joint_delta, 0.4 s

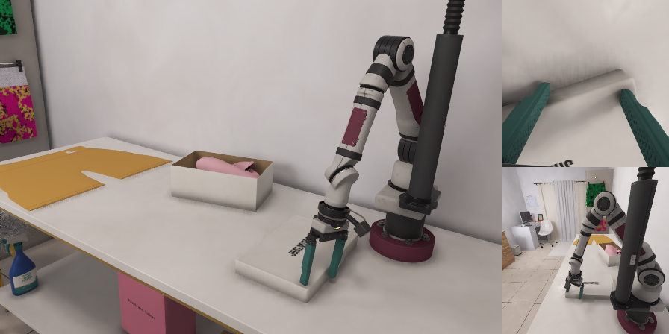R joints -73 31 128 -7 15 94, 103 328 801, 5 13 -99, 36 92 14, 80. Camera -194 1089 1342, 51 -79 -33, -83 -56 4

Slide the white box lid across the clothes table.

R591501513655494132499
